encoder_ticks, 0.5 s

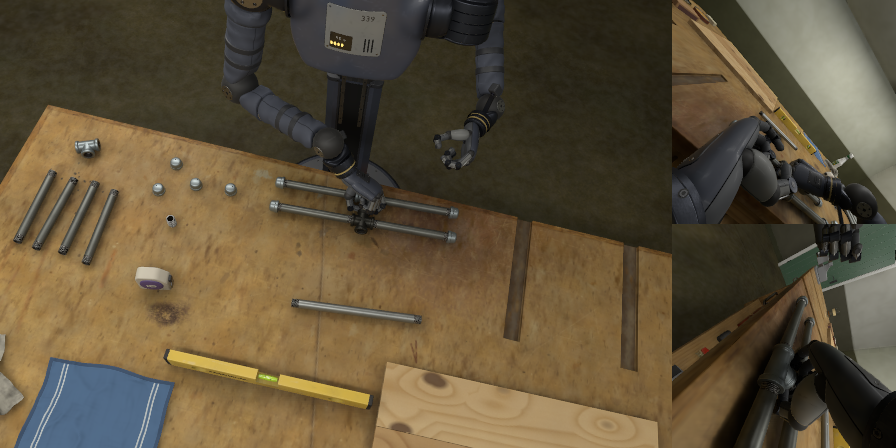R joints 2 13 -56 113 10 -56 -43, 334 92 2, 48 5 -88, -2 100 4, 6, tips 17 32 105, 18 60 107, 6 45 64, -9 40 59, -21 40 53. L joints -67 10 21 120 -31 49 137, 207 238 140, 46 -89 0, -89 -46 0, 11, tips 17 -29 106, 18 -65 107, 6 -44 74, -10 -40 66, -21 -39 60. Torso joints 829. Camera 1045 78 1324, -45 -3 -89, -18 98 5
2070,2192,1413,3331,2167,1415,1564,6,17,32,105,18,60,107,6,45,64,-9,40,59,-21,40,53,1291,2166,2284,3415,1695,2610,3604,11,17,-29,106,18,-65,107,6,-44,74,-10,-40,66,-21,-39,60,829

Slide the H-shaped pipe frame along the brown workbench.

2103,2193,1430,3416,2196,1314,1576,0,20,52,93,23,40,93,7,45,63,-10,42,57,-21,41,52,1290,2165,2284,3415,1695,2611,3603,11,17,-28,107,18,-65,107,6,-44,75,-10,-40,66,-22,-39,60,829
